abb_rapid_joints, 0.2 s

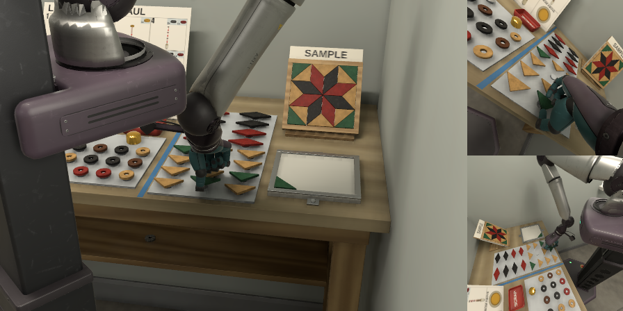R joints 19 81 8 132 -30 -56 -40, 291 76 16, 0 0 -100, 72 69 0, 16, tips 17 24 107, 17 68 108, 6 43 70, -10 40 62, -21 40 56. Torso joints 900. Base. Camera -315 -735 608, 57 68 -46, 76 -65 0
MoveAbsJ [18.5,81.1,8.1,132.1,-30.2,-55.8,-40.3], vmax, fine, tool0;
g_MoveTo 16.2;
Set_thumb [17.0,24.2,106.5];
Set_index [17.2,67.5,107.7];
Set_middle [6.1,43.4,69.9];
Set_ring [-9.7,40.4,62.3];
Set_little [-21.0,40.1,56.2];
Set_torso [900.2];
Set_base [0.0,0.0,0.0];

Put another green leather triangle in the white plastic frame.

MoveAbsJ [18.3,79.8,12.5,133.4,-17.3,-59.5,-37.6], vmax, fine, tool0;
g_MoveTo 13.8;
Set_thumb [16.8,25.4,105.7];
Set_index [17.1,65.0,106.7];
Set_ring [-9.7,41.3,61.5];
Set_little [-20.6,40.2,56.6];
Set_base [-0.1,0.0,0.0];
